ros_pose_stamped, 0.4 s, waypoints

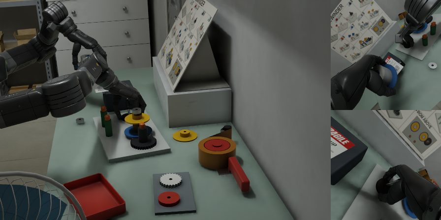R 571 17 891, 0 0 -100, 100 10 0, 47, tips 15 15 124, 24 77 125, 7 77 125, -10 40 61, -21 39 55. L 454 208 1019, 0 0 -100, -95 31 0, 80, tips 15 -1 125, 21 -94 125, 4 -98 126, -13 -95 122, -27 -90 109. Base. Camera 442 -1449 1537, 16 90 -40, 98 -19 -4
right_pose: {position: {x: 0.5711, y: 0.0171, z: 0.8908}, orientation: {x: -0.672, y: -0.740, z: 0.002, w: 0.001}}
right_gripper: {position: 0.0469}
right_thumb: {thumb_x: 0.0155, thumb_y: 0.0150, thumb_z: 0.1245}
right_index: {index_x: 0.0236, index_y: 0.0766, index_z: 0.1253}
right_middle: {middle_x: 0.0065, middle_y: 0.0772, middle_z: 0.1252}
right_ring: {ring_x: -0.0097, ring_y: 0.0404, ring_z: 0.0613}
right_little: {little_x: -0.0207, little_y: 0.0392, little_z: 0.0547}
left_pose: {position: {x: 0.4540, y: 0.2076, z: 1.0187}, orientation: {x: -0.587, y: 0.810, z: 0.000, w: 0.001}}
left_gripper: {position: 0.0804}
left_thumb: {thumb_x: 0.0151, thumb_y: -0.0008, thumb_z: 0.1246}
left_index: {index_x: 0.0215, index_y: -0.0943, index_z: 0.1254}
left_middle: {middle_x: 0.0042, middle_y: -0.0980, middle_z: 0.1255}
left_ring: {ring_x: -0.0127, ring_y: -0.0953, ring_z: 0.1217}
left_little: {little_x: -0.0270, little_y: -0.0903, little_z: 0.1088}
base: {forward: 0.0000, left: 0.0000, turn_left: 0.000}

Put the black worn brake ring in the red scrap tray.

right_pose: {position: {x: 0.5712, y: 0.0155, z: 0.8906}, orientation: {x: -0.667, y: -0.745, z: 0.000, w: 0.003}}
right_gripper: {position: 0.0327}
right_thumb: {thumb_x: 0.0162, thumb_y: 0.0297, thumb_z: 0.1225}
right_index: {index_x: 0.0226, index_y: 0.0681, index_z: 0.1243}
right_middle: {middle_x: 0.0064, middle_y: 0.0686, middle_z: 0.1232}
right_ring: {ring_x: -0.0096, ring_y: 0.0404, ring_z: 0.0578}
right_little: {little_x: -0.0207, little_y: 0.0397, little_z: 0.0529}
left_pose: {position: {x: 0.4542, y: 0.2067, z: 1.0189}, orientation: {x: -0.587, y: 0.810, z: 0.000, w: 0.001}}
left_gripper: {position: 0.0658}
left_thumb: {thumb_x: 0.0161, thumb_y: -0.0278, thumb_z: 0.1236}
left_index: {index_x: 0.0204, index_y: -0.0779, index_z: 0.1262}
left_middle: {middle_x: 0.0054, middle_y: -0.0890, middle_z: 0.1259}
left_ring: {ring_x: -0.0107, ring_y: -0.0904, ring_z: 0.1217}
left_little: {little_x: -0.0272, little_y: -0.0927, little_z: 0.1078}
base: {forward: 0.0002, left: 0.0001, turn_left: 0.001}
